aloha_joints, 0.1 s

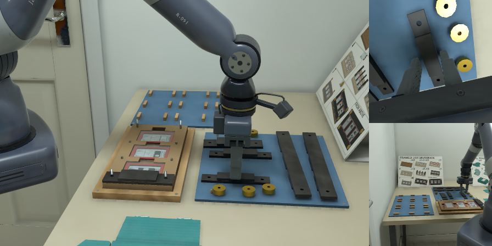R joints 38 51 80 0 50 -2, 451 -307 30, -1 1 -100, -59 -81 0, 31. Torso joints 492. Base. Camera -37 -962 480, 46 80 -40, 86 -50 -2
[0.667, 0.886, 1.392, 0.001, 0.875, -0.034, 0.29, 0.492, 0.000, 0.000, 0.000]

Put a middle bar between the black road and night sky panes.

[0.666, 0.908, 1.396, 0.001, 0.847, -0.034, 0.29, 0.492, 0.000, 0.000, 0.000]
